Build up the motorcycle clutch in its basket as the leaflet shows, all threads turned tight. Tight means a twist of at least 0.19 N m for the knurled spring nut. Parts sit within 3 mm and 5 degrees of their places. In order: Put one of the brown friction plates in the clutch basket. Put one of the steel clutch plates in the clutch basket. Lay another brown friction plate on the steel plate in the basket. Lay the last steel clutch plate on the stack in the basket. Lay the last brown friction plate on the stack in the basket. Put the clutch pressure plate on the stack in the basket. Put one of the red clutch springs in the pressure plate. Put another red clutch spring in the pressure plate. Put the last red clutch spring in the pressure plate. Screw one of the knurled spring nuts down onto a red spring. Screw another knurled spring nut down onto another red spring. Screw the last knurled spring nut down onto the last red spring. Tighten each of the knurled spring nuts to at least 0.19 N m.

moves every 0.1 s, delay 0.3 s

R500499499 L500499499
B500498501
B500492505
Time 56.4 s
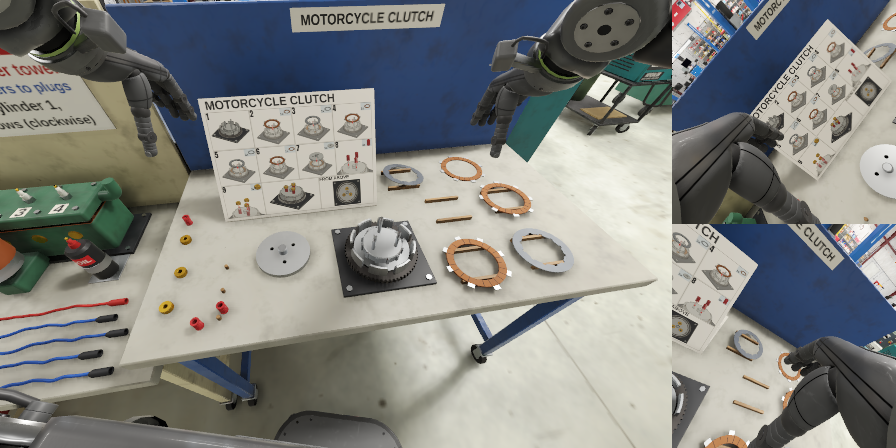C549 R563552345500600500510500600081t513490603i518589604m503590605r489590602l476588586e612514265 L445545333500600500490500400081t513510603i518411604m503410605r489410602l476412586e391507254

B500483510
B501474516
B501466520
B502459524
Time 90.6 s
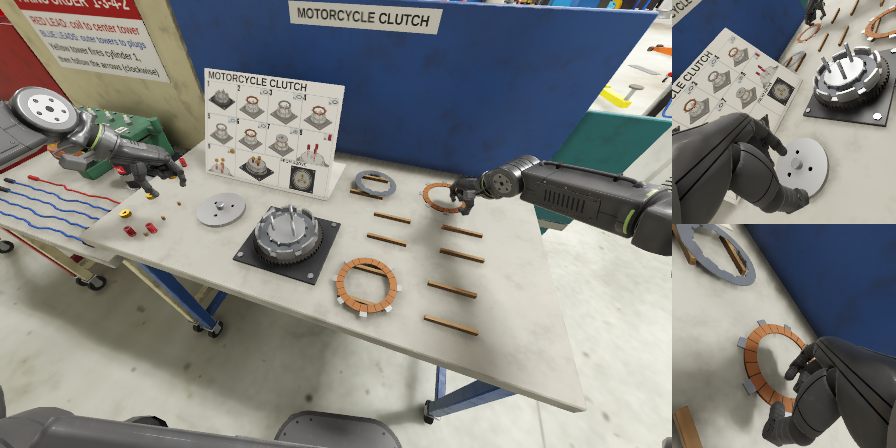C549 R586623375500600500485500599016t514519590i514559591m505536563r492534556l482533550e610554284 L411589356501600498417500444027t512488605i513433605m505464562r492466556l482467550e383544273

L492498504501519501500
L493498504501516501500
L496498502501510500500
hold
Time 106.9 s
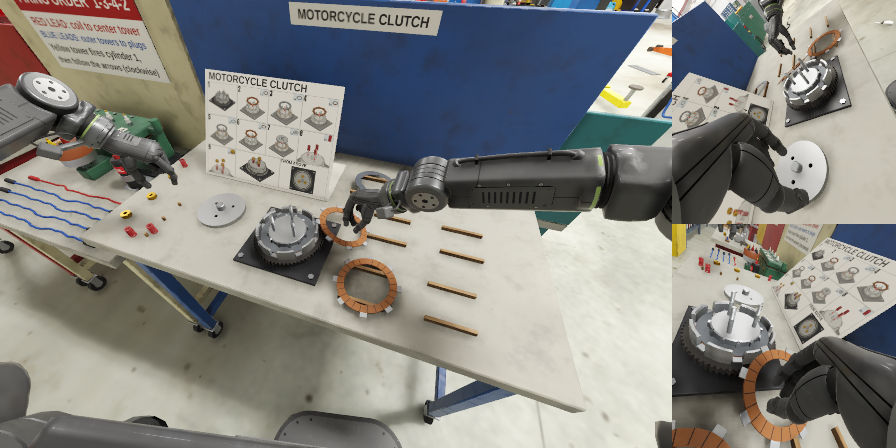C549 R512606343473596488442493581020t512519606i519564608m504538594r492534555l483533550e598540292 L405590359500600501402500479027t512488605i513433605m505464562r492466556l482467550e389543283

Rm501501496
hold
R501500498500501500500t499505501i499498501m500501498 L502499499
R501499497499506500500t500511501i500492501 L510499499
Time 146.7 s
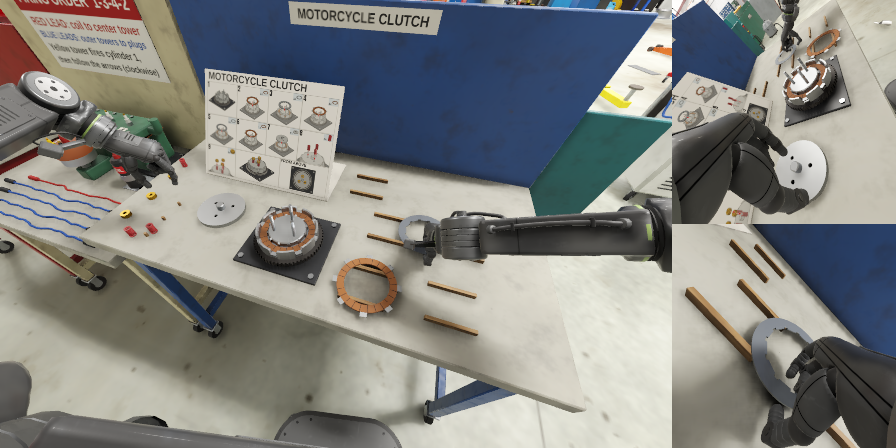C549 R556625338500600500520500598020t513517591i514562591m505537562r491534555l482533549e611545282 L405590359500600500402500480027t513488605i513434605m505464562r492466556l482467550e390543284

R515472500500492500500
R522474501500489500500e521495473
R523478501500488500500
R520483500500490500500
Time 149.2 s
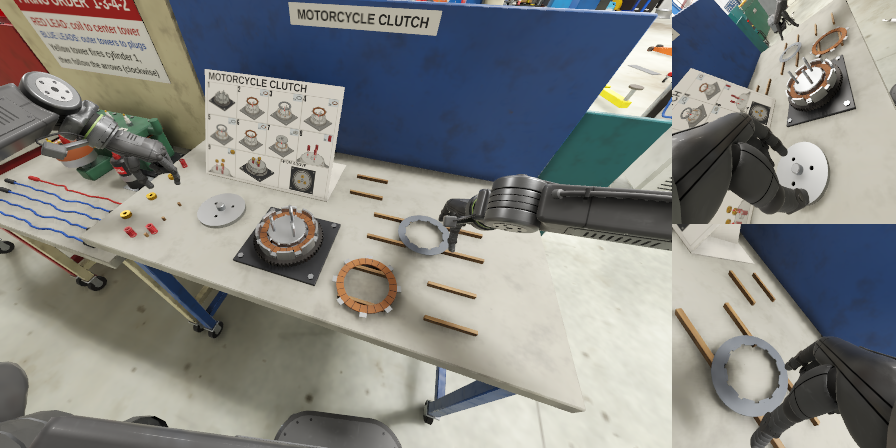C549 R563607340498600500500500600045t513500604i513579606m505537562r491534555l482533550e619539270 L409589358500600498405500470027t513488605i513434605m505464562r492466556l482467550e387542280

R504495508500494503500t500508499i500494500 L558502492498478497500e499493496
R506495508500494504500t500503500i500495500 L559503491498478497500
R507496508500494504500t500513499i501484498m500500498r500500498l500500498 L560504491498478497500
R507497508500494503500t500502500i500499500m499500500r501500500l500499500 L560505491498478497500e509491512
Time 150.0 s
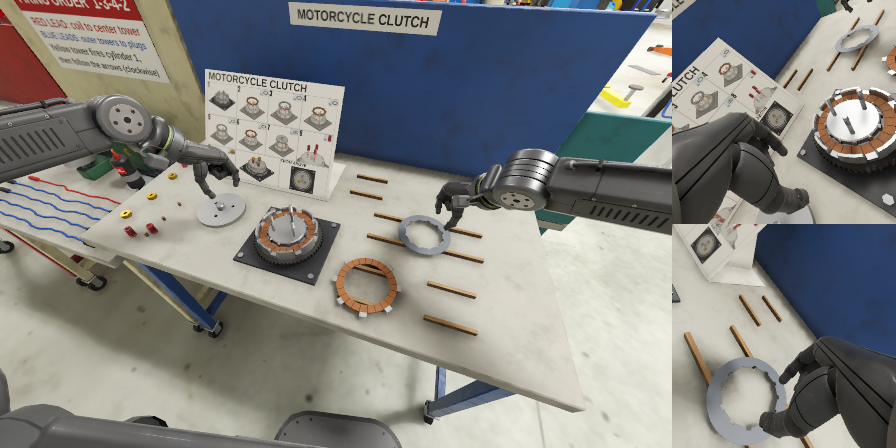C549 R562602347491600498485500599022t513514604i513561605m505537561r492534555l482533549e620539270 L447590354506600494434499425027t513488605i513434605m505464562r492466556l482467550e388537279

R510504508500495503500 L563511491499478496500
R510503508500495503500 L563511492499477496500
R510503508499494503500 L563511492500477496500e549494539
R509503508499494503500 L563511492500477496500e555496538
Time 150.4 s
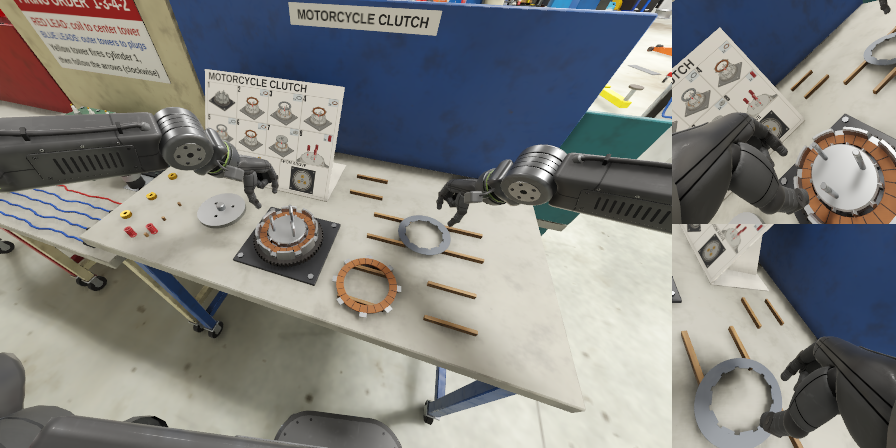C549 R565603350487599497478500597026t513512604i512567605m505537562r492534555l482533550e620540270 L470594351511599494458499409027t513488605i513434605m505464562r492466556l482467550e398533291

R509504508499494503500 L563512492500477496500e561501536
R509504509500495503500e497506505 L563512492500477496500e566505533
R509503509500495503500 L562512491501477496500e571504527
R509503508499494503500 L562511491501477496500e575503520
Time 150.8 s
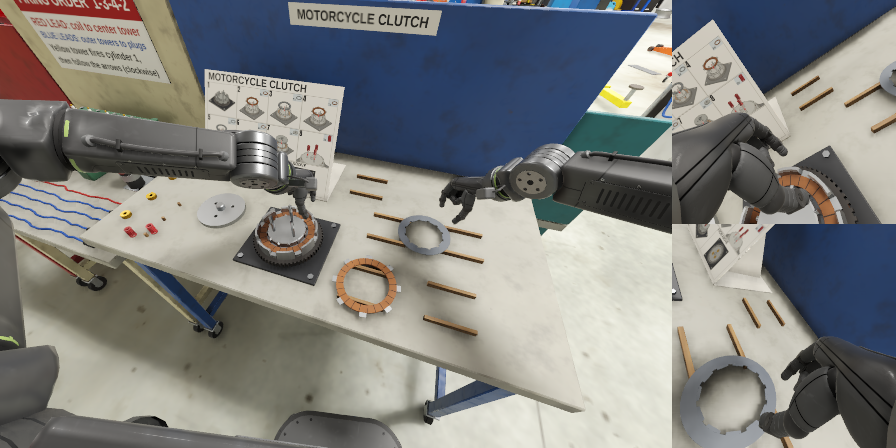C549 R569605353484598494471501596027t513512604i512567605m505537562r492534555l482533550e620543271 L493599349516599497485499401027t513488605i513434605m505464562r492466556l482467550e417531305

R509504507499494503500 L562511491501478496500e577508514
R509504508499494503500 L562512491501478496500e579507506
R508508508499495503500 L559516491501479496500e577511500
R506514507499495503500 L553521492502481497500e566527498
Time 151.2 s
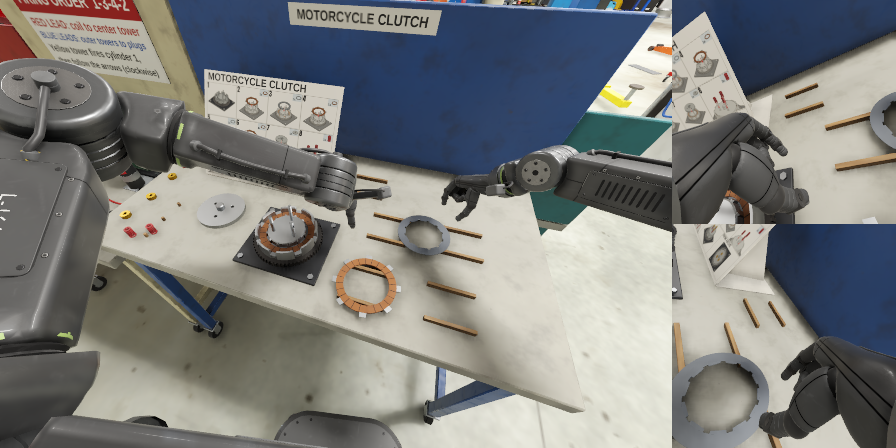C549 R572606356480598492464500593027t513512604i512567605m505537562r492534555l482533550e619546272 L517603346521598503514500401027t513488605i513434605m505464562r492466556l482467550e444533313

R504523504 L538528494502486498500e543545500
R502528503500498501500 L521532496501492498500e524548501
R499522501 L507524498e509534501
hold
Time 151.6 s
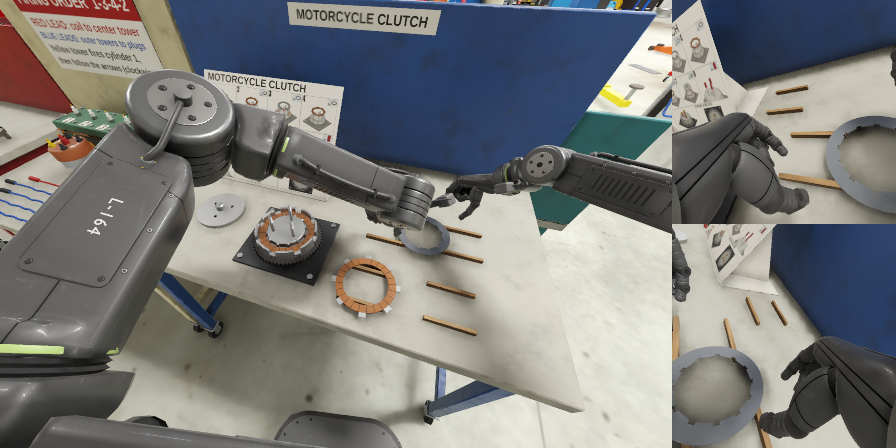C549 R575611359477597489457500590027t513512604i512567605m505537562r492534555l482533550e617551275 L538610344523597509539500408027t513488605i513434605m505464562r492466556l482467550e468542313

L499502499
R500499498
hold
hold
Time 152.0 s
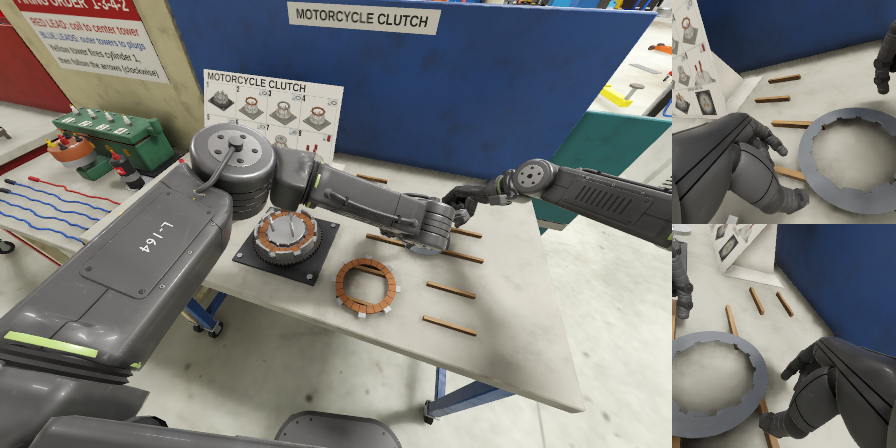C549 R575618360476596488456500590027t513512604i512567605m505537562r492534555l482533550e616554276 L541617343523597511543500410027t513488605i513434605m505464562r492466556l482467550e470550313

hold
R498499500 L497500499
R497498500 L497500499
hold
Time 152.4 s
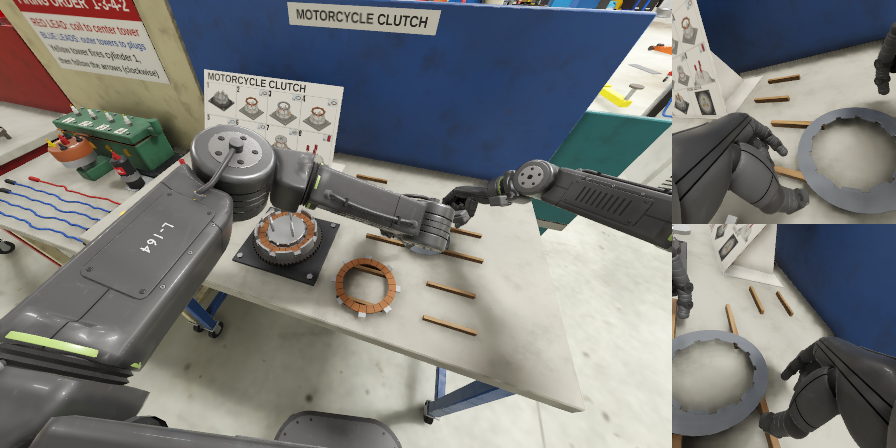C549 R575618360476597489457500590027t513512604i512567605m505537562r492534555l482533550e616554276 L541617344523597511543500410027t513488605i513434605m505464562r492466556l482467550e470550314

L498499500
hold
hold
hold
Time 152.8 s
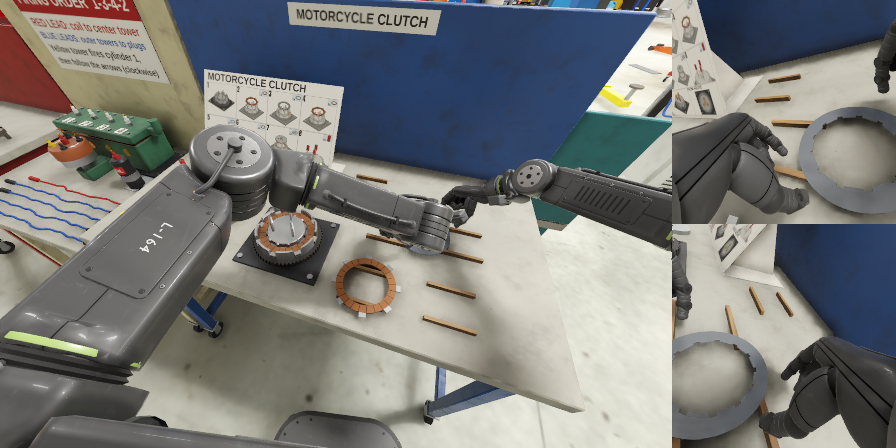C549 R575618360476597489456500590027t513512604i512567605m505537562r492534555l482533550e616554276 L541618344524597511543500410027t513488605i513434605m505464562r492466556l482467550e469550314

R498499495500505500500 L499499502500505500500
R498499492500511500500 L500499505500510500500e492504502
R497499489500515500500 L500499508500514500500e487510504
R496499488500516499500 L500499509500516500500
R496499488500516499500 L500499509501516500500
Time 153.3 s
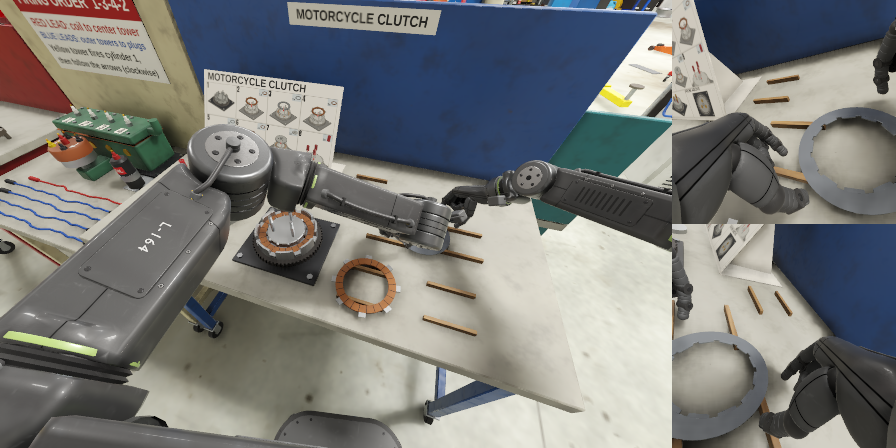C549 R575617359476597490462500592027t513512604i512567605m505537562r492534555l482533550e617553275 L541617345524597510538500407027t513488605i513434605m505464562r492466556l482467550e468550314

R496499489500516500500e504491493 L501500509501516500500
R497499489500516501500e506500491 L501499509500516500500
R497499488500516500500e506504491 L501499509500516499500
R497499488500516500500e506504491 L501499509500516499500
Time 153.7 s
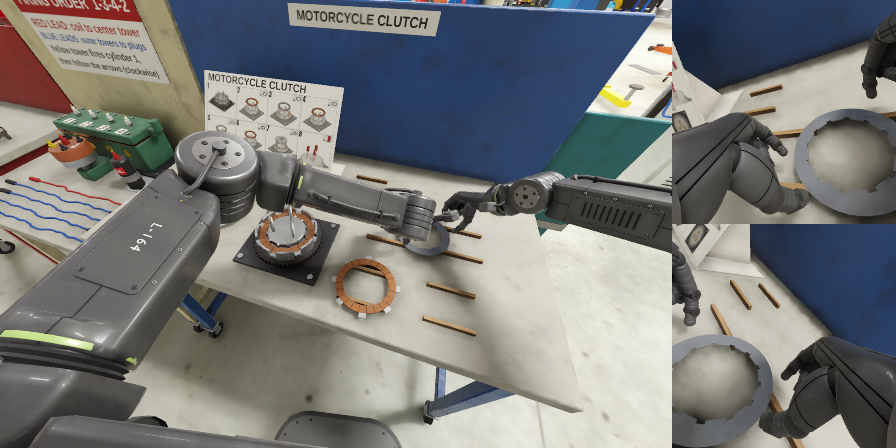C549 R574618356475597495481500598027t513512604i512567605m505537562r492534555l482533550e619547272 L542618348525597505519500402027t513488605i513434605m505464562r492466556l482467550e463552315

R497499489500516500500e504505494 L500499509500516499500
R496499489500516500500e504504494 L501498509500516500500
R497499489500516500500e502505497 L501499509500516500500
R497500489500516500500e502504497 L501499509500516500500
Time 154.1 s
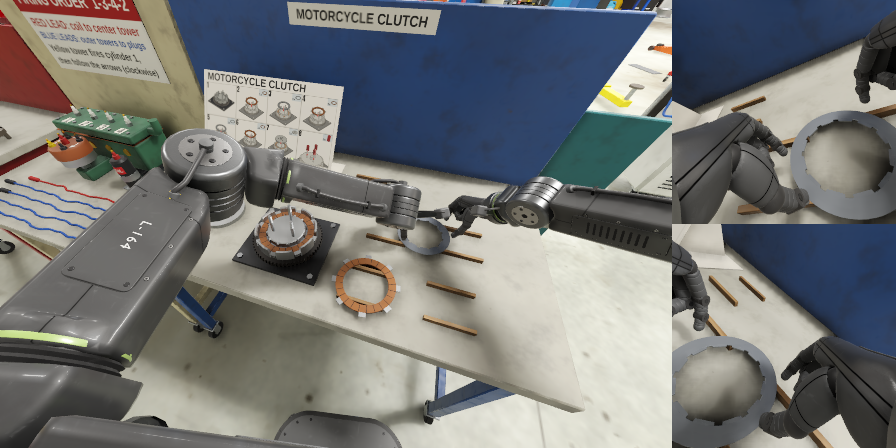C549 R573618352474597500501500600027t513512604i512567605m505537562r492534555l482533550e621548268 L543618352526597499498500400027t513488605i513434605m505464562r492466556l482467550e459552316

R497499489500516500500e500504500 L501499509500516499500
R497499489500516500500e500504500 L501499509501516499500
R497499489501517500500e500504500 L501499509501516499500
R497499489501517500500 L500500509500516500500
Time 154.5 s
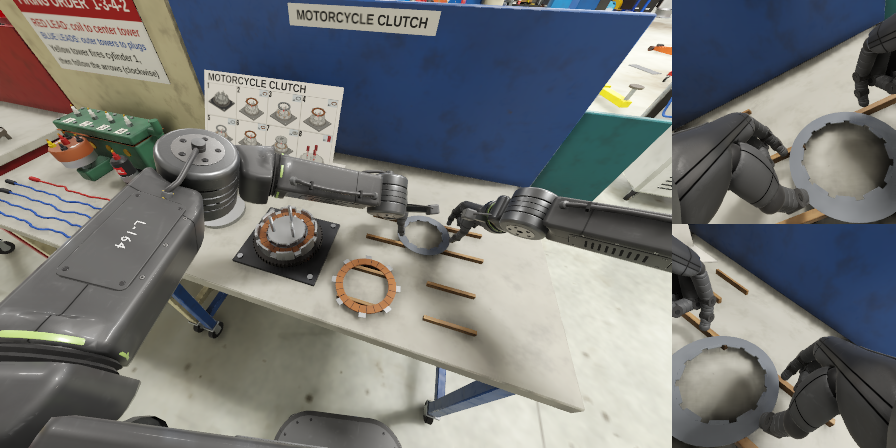C549 R573618348475597506522500598027t513512604i512567605m505537562r492534555l482533550e623550266 L543618355525597494478500403027t513488605i513434605m505464562r492466556l482467550e457552316

R496499489500516500500 L501499509500515500500e502502500
R496499489500516500500 L501498509500515500500
R496500489500516500500 L501499508500516500500
R497500489500516500500 L501499509500516499500
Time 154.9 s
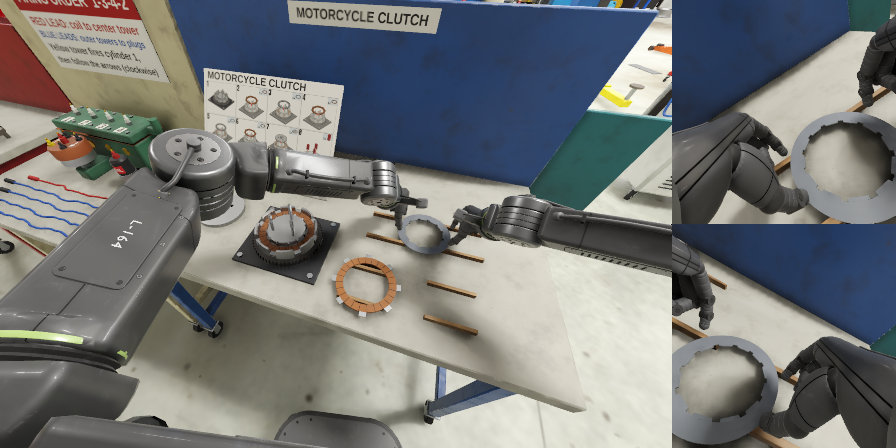C549 R572617345476596512542499591027t513512604i512567605m505537562r492534555l482533550e623550266 L544617359523597489459500409027t513488605i513434605m505464562r492466556l482467550e456552316

R497499489499516499500e494497510 L501499509500516499500
R496499489499516500500 L501499509501516499500
R496499490500516500500 L501499508501516500500
R496500490500515500500 L501500507501515500500
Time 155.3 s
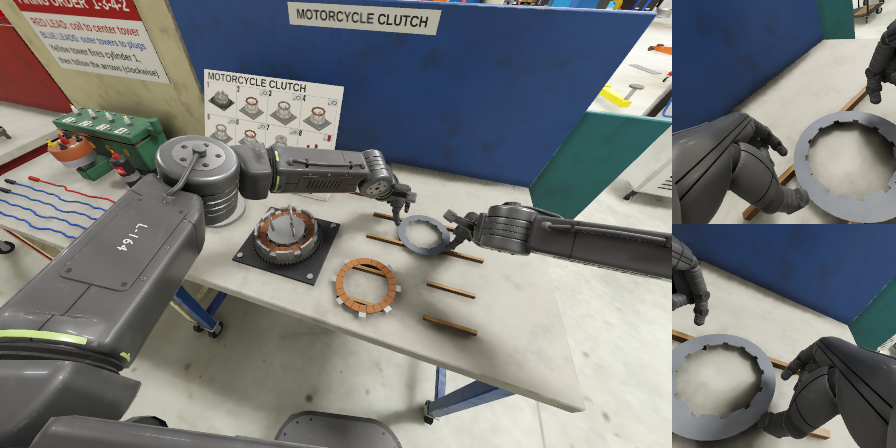C549 R571618341479596516559500581027t513512604i512567605m505537562r492534555l482533550e621551268 L545617362521597484441500419027t513488605i513434605m505464562r492466556l482467550e457556316

R497499490500513499500e492498511 L501499507500514500500
R498499493500508499500e493496509 L500499504500509500500
L500499501
R499499499500501500500
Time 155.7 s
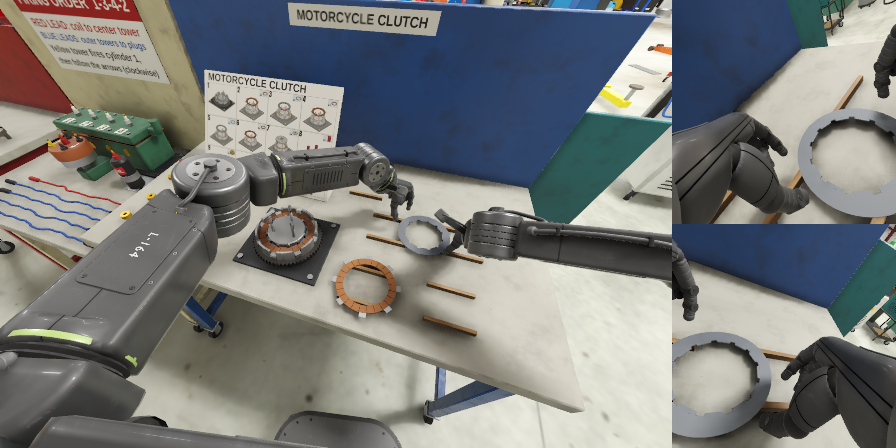C549 R570618338482596520574500568027t513512604i512567605m505537562r492534555l482533550e619551272 L545617365517597481427500432027t513488605i513434605m505464562r492466556l482467550e461561315

hold
hold
R499509500499500500500 L498510499
R498518500 L498520499501501500500
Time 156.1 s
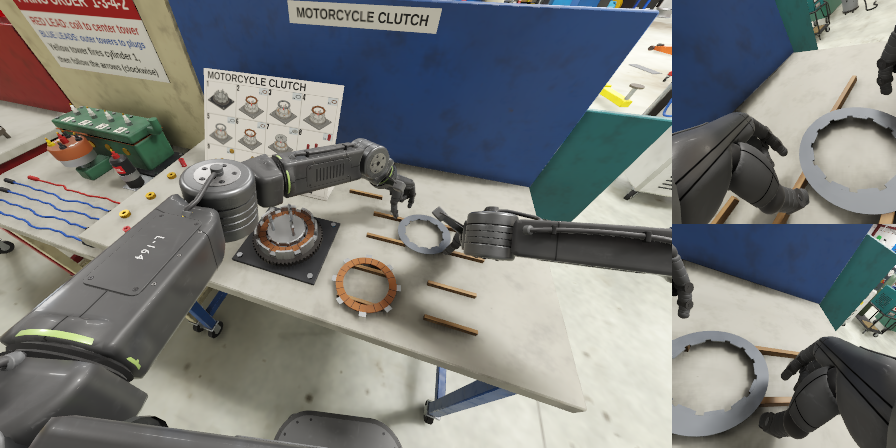C549 R570617337483596520576499565027t513512604i512567605m505537562r492534555l482533550e619549273 L546617366517597480425500434027t513488605i513434605m505464562r492466556l482467550e462562315

R498520500 L499521498
R497515501 L500515497e507508498
R494508504 L503508493e505502498
R491502507 L506502489500500499500
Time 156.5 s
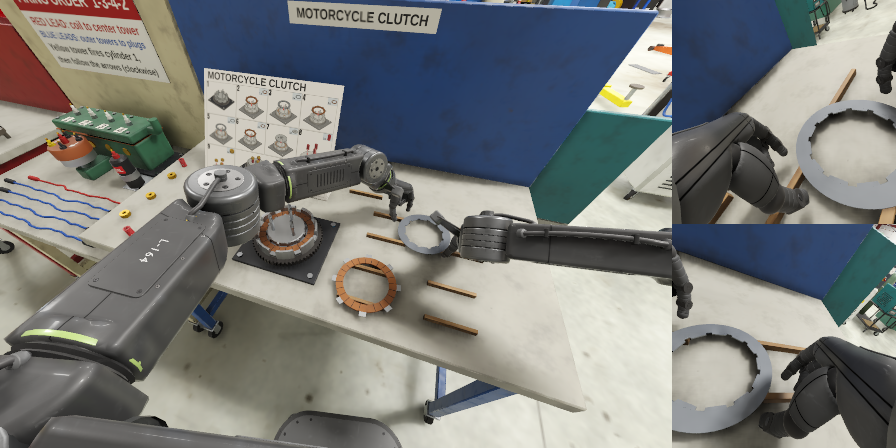C549 R570622337483597519576500565027t513512604i512567605m505537562r492534555l482533550e618552274 L546622366516597481424500435027t513488605i513434605m505464562r492466556l482467550e463565314

R492499506 L505499491
R496496503 L502497495
R496487501i501499500 L499487497500500500500
R493475500 L494476497
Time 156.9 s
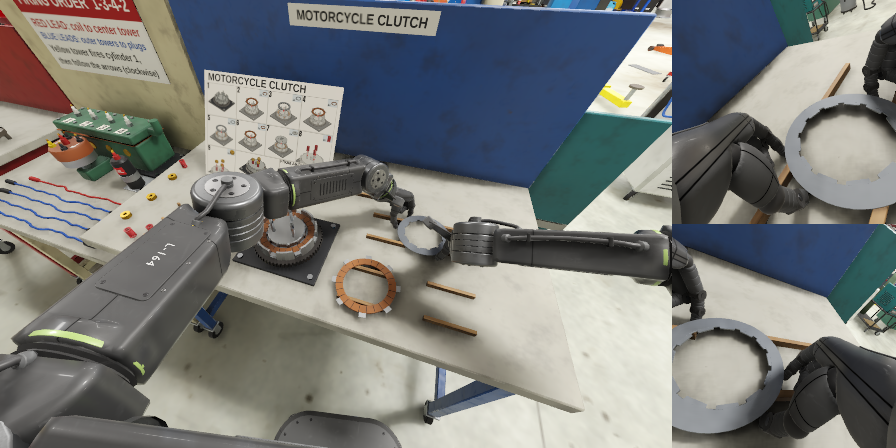C549 R568625340483597519576500565027t512512604i512567605m505537562r492534555l482533550e616553277 L547625364517597481424500435027t512488605i513433605m505464562r492466556l482467550e463567314

R480466499e489469511 L482466496
R467462498500499500500t502501500e476454521 L468462496500499500500e463475506
R457462499e465446526 L457462495t502499500e454473504
R452464498500499500500e458446525 L451464495t503499500i501502500e451476500
